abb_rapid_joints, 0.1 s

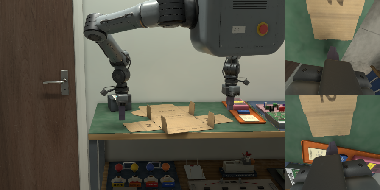R joints 77 40 -113 85 -57 -7 37, 480 -274 54, 0 1 -100, 99 13 0, 0. L joints 78 44 -115 85 -56 -6 32, 477 315 54, 0 0 -100, -99 15 0, 0. Torso joints 766. Base. Camera -1347 793 610, 93 -30 -23, -31 -95 0
T_ROB_R: MoveAbsJ [76.9,40.2,-113.0,85.1,-57.4,-7.3,37.2], vmax, fine, tool0;
T_ROB_R: g_MoveTo 0.0;
T_ROB_L: MoveAbsJ [77.8,44.3,-114.6,84.6,-56.2,-5.6,32.1], vmax, fine, tool0;
T_ROB_L: g_MoveTo 0.0;
Set_torso [766.1];
Set_base [0.0,0.0,0.0];

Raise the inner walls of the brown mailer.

T_ROB_R: MoveAbsJ [76.0,39.6,-113.2,83.3,-56.5,-7.0,36.2], vmax, fine, tool0;
T_ROB_L: MoveAbsJ [76.5,43.5,-114.6,83.5,-55.3,-5.9,31.9], vmax, fine, tool0;
T_ROB_L: g_MoveTo 0.5;
Set_base [0.0,0.1,0.0];
